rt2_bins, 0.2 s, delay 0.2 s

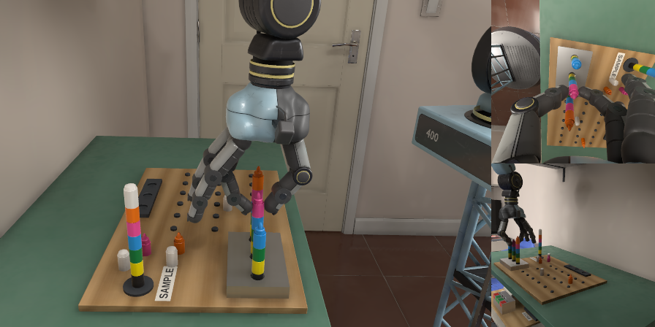R 535 62 133, 4 0 -100, 100 -9 4, 16, tips 0 -20 174, 30 95 176, 0 19 178, -30 95 176. Camera 679 599 425, -20 -90 -39, -98 21 3

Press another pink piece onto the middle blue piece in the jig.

0 128 128 129 128 128 128 216 128 127 128 128 136 123 128 129 128 128 136 124
